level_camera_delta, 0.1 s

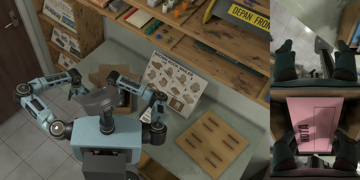R -82 1459 964, 0 100 0, 100 0 1, 98, tips 19 -57 132, 19 58 132, -19 57 132, -19 -58 132. L -305 1422 944, 1 100 0, 100 -1 1, 112, tips 19 66 131, 19 -67 132, -19 -66 131, -19 66 131. Base. Camera 1541, 3 82 58, 100 -4 0

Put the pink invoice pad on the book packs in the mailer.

R501524500500500500485t500530502i500453498m500453498r500546498 L500500500500500500500i500500500m500500500r500500500 B500500500
